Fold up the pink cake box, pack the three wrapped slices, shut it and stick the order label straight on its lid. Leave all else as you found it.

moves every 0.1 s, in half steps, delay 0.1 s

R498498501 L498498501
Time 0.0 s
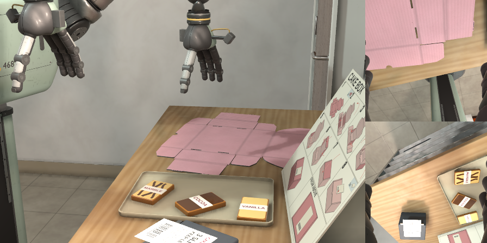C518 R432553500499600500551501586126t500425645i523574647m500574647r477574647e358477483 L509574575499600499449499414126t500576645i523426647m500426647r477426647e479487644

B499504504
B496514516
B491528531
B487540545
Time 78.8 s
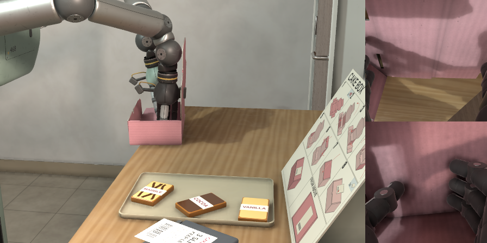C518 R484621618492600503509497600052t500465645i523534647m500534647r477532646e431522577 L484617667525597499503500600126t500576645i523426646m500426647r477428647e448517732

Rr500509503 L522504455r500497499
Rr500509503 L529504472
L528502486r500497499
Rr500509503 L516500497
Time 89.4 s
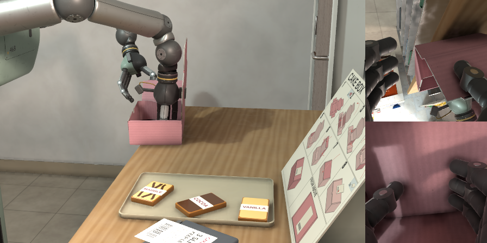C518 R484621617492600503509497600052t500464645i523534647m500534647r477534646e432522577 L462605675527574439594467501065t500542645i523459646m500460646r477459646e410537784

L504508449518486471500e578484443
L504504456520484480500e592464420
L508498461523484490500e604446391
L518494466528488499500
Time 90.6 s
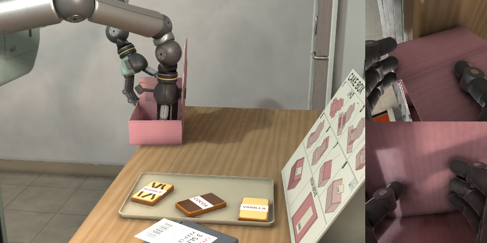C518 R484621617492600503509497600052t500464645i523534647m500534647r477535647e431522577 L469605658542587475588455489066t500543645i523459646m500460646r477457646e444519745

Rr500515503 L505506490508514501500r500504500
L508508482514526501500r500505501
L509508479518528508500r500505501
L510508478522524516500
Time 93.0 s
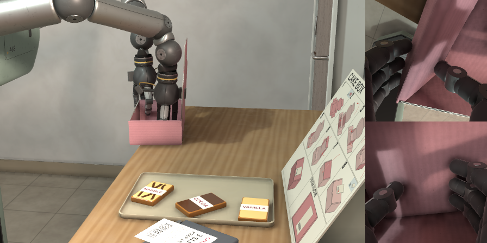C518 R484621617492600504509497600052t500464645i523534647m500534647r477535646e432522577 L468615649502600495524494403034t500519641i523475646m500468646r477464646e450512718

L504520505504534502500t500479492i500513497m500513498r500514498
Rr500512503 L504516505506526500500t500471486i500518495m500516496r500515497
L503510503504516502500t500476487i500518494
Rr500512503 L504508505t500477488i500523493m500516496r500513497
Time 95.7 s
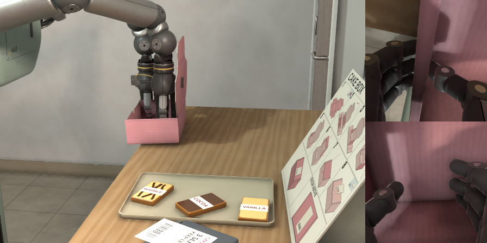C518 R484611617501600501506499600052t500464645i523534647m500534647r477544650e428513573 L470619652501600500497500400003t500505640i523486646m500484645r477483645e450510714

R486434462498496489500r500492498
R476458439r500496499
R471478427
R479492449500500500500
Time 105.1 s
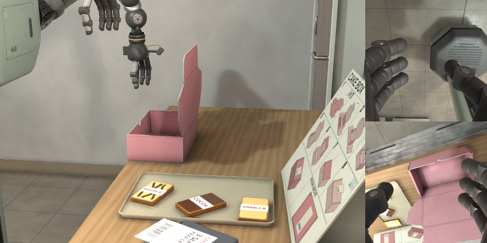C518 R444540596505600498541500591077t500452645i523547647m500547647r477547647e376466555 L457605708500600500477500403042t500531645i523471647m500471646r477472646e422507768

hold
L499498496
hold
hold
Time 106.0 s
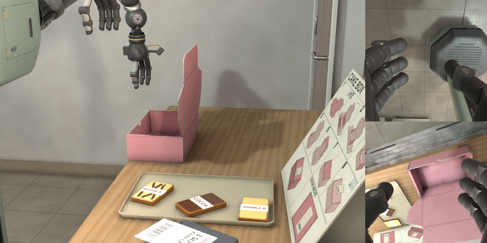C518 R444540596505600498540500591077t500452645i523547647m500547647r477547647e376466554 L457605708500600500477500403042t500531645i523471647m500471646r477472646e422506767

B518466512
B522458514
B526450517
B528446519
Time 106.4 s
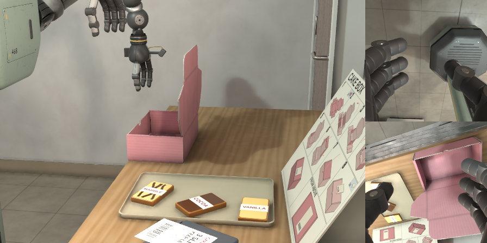C518 R450540584505600498537500593078t500452645i523547647m500547647r477547647e384467540 L460605697500600500480500402042t500531645i523471647m500471646r477472646e423506754

B529444520
B531441521
B531443521
B529445520
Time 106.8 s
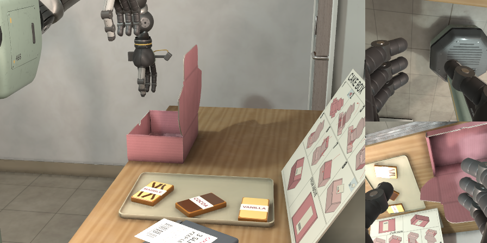C518 R463540565505600499532500595078t500452645i523547647m500547647r477547647e400466517 L466605678500600500486500401042t500531645i523471647m500471646r477472646e425506733

B526449518
B523456515
B519464512
B514472510
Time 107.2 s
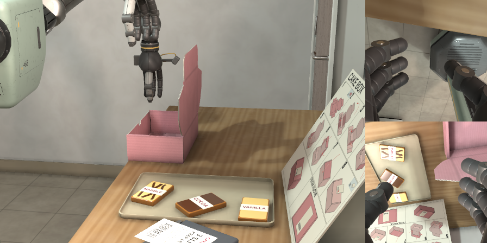C518 R476540547505600499526499596078t500452645i523547647m500547647r477547647e415466497 L472605660500600500492500400042t500531645i523471647m500471646r477472646e428506714

B509483507
B504493503
hold
hold
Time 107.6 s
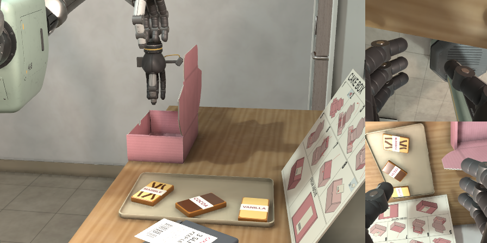C518 R481540541505600499524499597078t500452645i523547647m500547647r477547647e421466489 L475605654500600500494500400042t500531645i523471647m500471646r477472646e430506706

hold
hold
hold
hold
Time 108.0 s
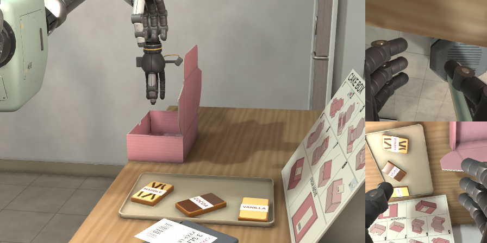C518 R480540542505600499524500597078t500452645i523547647m500547647r477547647e421466489 L475605655500600500494500400042t500531645i523471647m500471646r477472646e430506707

hold
hold
R496506495501514502500t500497500i500503500m500503500r500503500
R497518487502526506500t500498500i500501500m500502500r500501500
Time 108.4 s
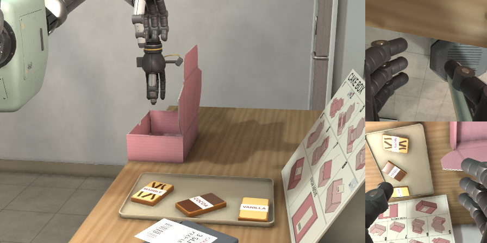C518 R480540542505600499524500597078t500452645i523547647m500547647r477547647e421466489 L475605654500600500494500400042t500531645i523471647m500471646r477472646e430506706

R498544470502524506500t500495500i500504500m500504500r500504500
R499570456501518504500t500499500i500501500m500501500r500501500
R499584450501512502500t500496500i500504500m500504500r500504500e520538450
R499586453t500499500i500501500m500501500r500501500e517538456
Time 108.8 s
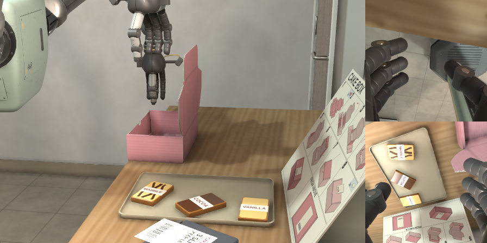C518 R480550536501600499540500591084t500448645i523550647m500550647r477550647e425472483 L475605655500600500494500400042t500531645i523471647m500471646r477472646e430506706

R499586456500502500500t500496500i500504500m500504500r500504500e519540457
R500584455500504500500t500499500i500501500m500501500r500501500e520542462
R500588455t500496500i500504500m500504500r500504500e520544462
R502588456500502500500t500498500i500501500m500501500r500501500e519544464
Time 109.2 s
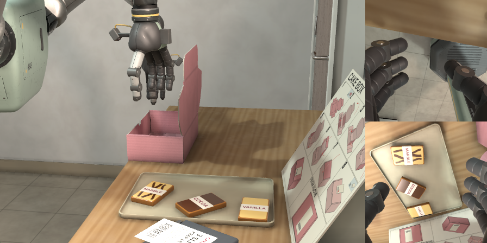C518 R481569527500600500544500590089t500446645i523552647m500553647r477552647e429480473 L475605654500600500494500400042t500531645i523471647m500471646r477472646e430506706

R500586455500502500500t500495500i500504500m500504500r500504500
R500588455500502500500t500498500i500501500m500501500r500501500e523564459
R502586456500502500500t500496500i500504500m500504500r500504500e521566460
R500582457500504500500t500493500i500507500m500507500r500507500e518562466
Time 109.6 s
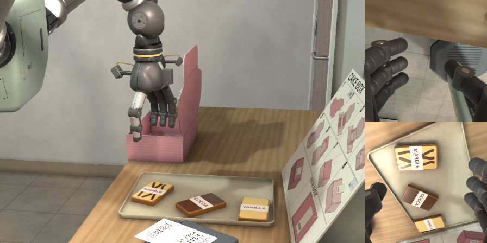C518 R481589517500600500546500589095t500443645i523555647m500555647r477555647e433491465 L475605654500600500494500400042t500531645i523471647m500471646r477472646e430506706

R499550474e510540478
Rm500504499
hold
hold
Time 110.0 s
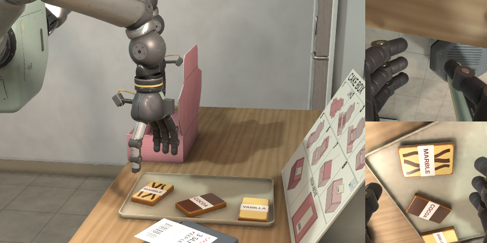C518 R481600511500600500547500588107t500437645i523562647m500562647r477562647e435500460 L475605654500600500494500400042t500531645i523471647m500471646r477472646e430507707

hold
hold
hold
R499498498
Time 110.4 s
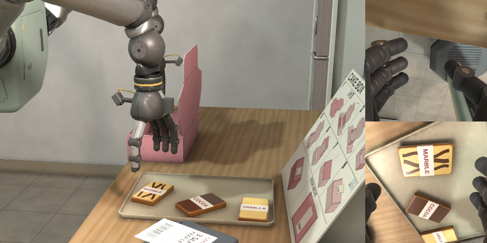C518 R481600511500600500547500588108t500436645i523562647m500562646r477562647e435500460 L475605654500600500494500400042t500531645i523471647m500471646r477472646e430507706

hold
hold
R499538498e518530493
R499576498e532556491
R497582497
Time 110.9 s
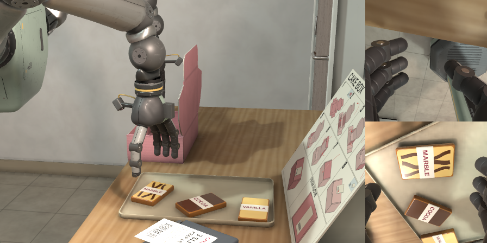C518 R481606511500600500547501588108t500436645i523562647m500562646r477562647e437503460 L475605654500600500494500400042t500531645i523471647m500471646r477472646e430506706

R499562498502498499500e520544496
R497548500e515544493
R496538501e513534497
R497520500e508516501
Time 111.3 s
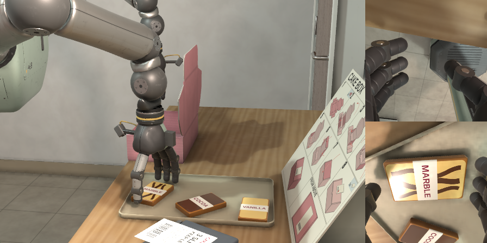C518 R481619511500600500547500588108t500436645i523562647m500562646r477562647e441513458 L475605654500600500494500400042t500531645i523471647m500471646r477472646e430506706

hold
hold
Rt500503500i500499500m500498500
Rt500506500i500496500m500494500r500496499
Rt500509500i500492500m500491500r500493499
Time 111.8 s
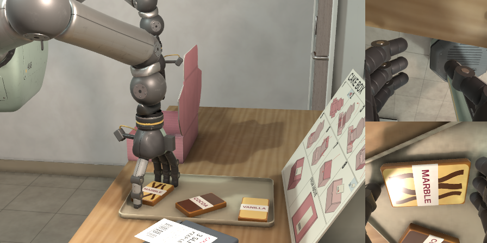C518 R481621511500600500547500588107t500437645i523562647m500562646r477562647e442515458 L475605654500600500494500400042t500531645i523471647m500471646r477472646e430506706

Rt500510500i500489500m500489501r500490500
R497500500t500508500i500488500m500494500r500490500
Rt500500501i500489500m500499500r500495500
Rt500494500i500499500r500501500
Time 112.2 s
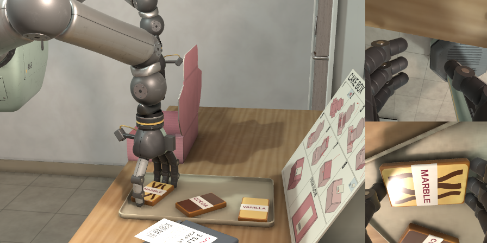C518 R481621511500600500547500588092t500444645i523555646m500554647r477554647e442515458 L475605654500600500494500400042t500531645i523471647m500471646r477472646e430506706

Rt500501500i500499500m500498500r500499500
Rt500508501i500498501m500496501r500496501
Rt500514501i500492501m500491501r500491501
Ri500491501
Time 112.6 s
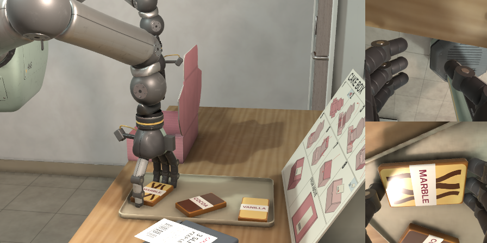C518 R481621511500600500547500588093t500443645i523553646m500554646r477553647e442515458 L475605654500600500494500400042t500531645i523471647m500471646r477472646e430506706

Rm500491500r500491500
Rr500492500
Rt500511500
Rm500493500
R497494500
R495462504498498501500
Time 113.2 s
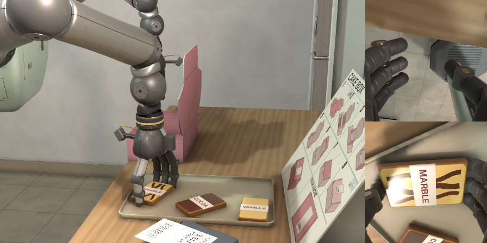C518 R481621511500600500547500588090t500444645i523552647m500552647r477551647e442515458 L475605654500600500494500400042t500531645i523471647m500471646r477472646e430506706

R492428512500492500500
R484430533500480500500
R475448554497468500500
R473462563497464500500e521464540
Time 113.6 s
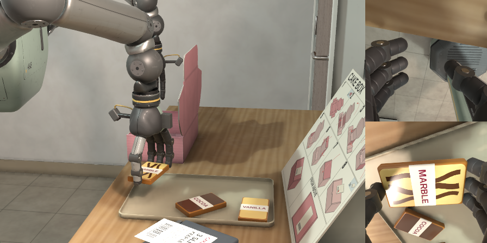C518 R479608516500600500537500593090t500443645i523551647m500551646r477551647e440510458 L475605654500600500494500400042t500531645i523471647m500471646r477472646e430506706

R476466564500464500500e520464544
R479466564501462502500
R483466563501462502500
R490468562500464500500
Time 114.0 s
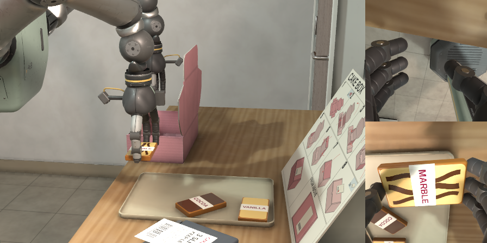C518 R474601530500600500509500600090t500443645i523551647m500551646r477551647e444502467 L475605654500600500494500400042t500531645i523471647m500471646r477472646e430506706

R496470562500464500500
R500472564500462500500
R503476564500462503500e521474558
R504484563500464503500
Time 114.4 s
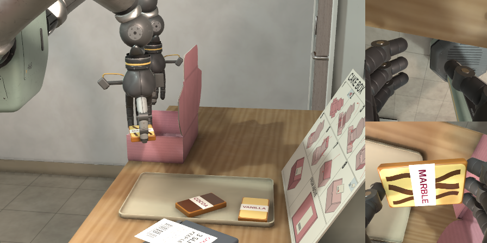C518 R474594544500600500481500598090t500443645i523551647m500551646r477551647e449497478 L475605654500600500494500400042t500531645i523471647m500471646r477472646e430506706

R507492566500464500500
R507498569502462499500
R509502569500462500500
R511504567500464500500e522494568
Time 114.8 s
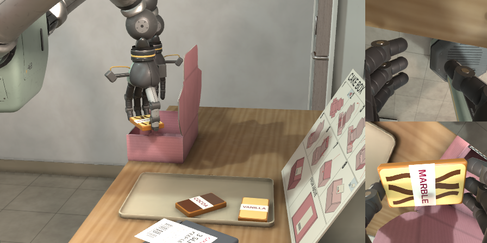C518 R476593559500600500454500589090t500443645i523551647m500551646r477551647e454494491 L475605654500600500494500400042t500531645i523471647m500471646r477472646e430506706

R509506569500462500500e519496571
R509506569502462499500e517500568
R509506569502464499500e514502568
R510504566500464500500
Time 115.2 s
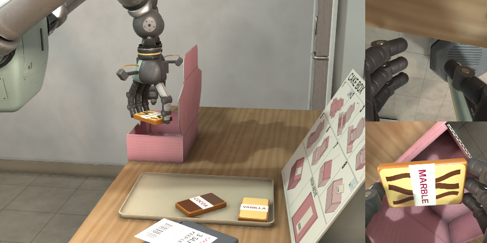C518 R479595574500600500431500573090t500443645i523551647m500551646r477551647e458493507 L475605655500600500494500400042t500531645i523471647m500471646r477472646e430506706

R510504566500462500500
R511506567501464502500
R514506568501464502500
R515506566502464499500
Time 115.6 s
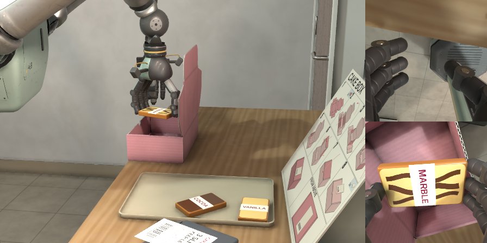C518 R482596590499600500414499551090t500443645i523551647m500551646r477551647e460493522 L475605655500600500494500400042t500531645i523471647m500471646r477472646e430506706

R514506565502462499500
R515504566502462499500e489504576
R514504562500466500500
R506502537500480500500
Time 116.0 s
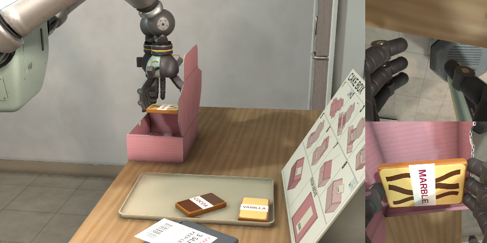C518 R486597605500600500403500524090t500443645i523551647m500551646r477551647e459495538 L475605655500600500494500400042t500531645i523471647m500471646r477472646e430506706

R501500510
R499498496502500499500
hold
R499502498
